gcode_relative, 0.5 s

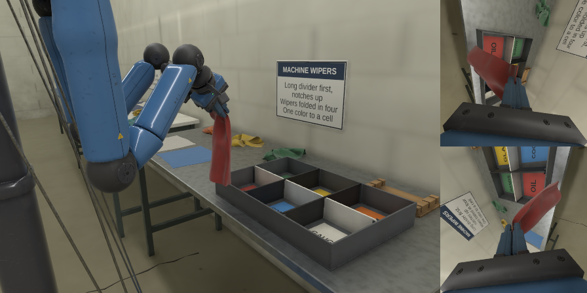R 451 -44 339, 63 35 -69, -74 0 -67, 6. L 452 37 340, 66 -15 -74, 75 -1 67, 3. Base. Camera -44 -847 512, 49 82 -29, 85 -53 -5

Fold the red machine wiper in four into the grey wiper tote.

T1 G91 G1 X-0.9 Y1.8 Z-0.5 A0.1 B0.1 C0.5 S0.4
T2 G91 G1 X0.0 Y-2.2 Z0.3 A-0.2 B0.0 C-0.2 S0.4
